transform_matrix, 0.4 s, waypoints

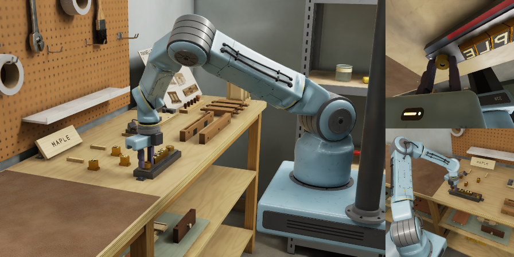R 556 20 43, 0 0 -100, -32 -95 0, 26. Base. Camera -49 1279 551, 34 -90 -28, -94 -35 1
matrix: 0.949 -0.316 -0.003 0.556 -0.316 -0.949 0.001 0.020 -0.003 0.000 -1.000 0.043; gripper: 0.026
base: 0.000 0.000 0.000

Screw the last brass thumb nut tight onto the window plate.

matrix: 0.949 -0.316 -0.007 0.556 -0.316 -0.949 -0.010 0.018 -0.004 0.012 -1.000 0.040; gripper: 0.041
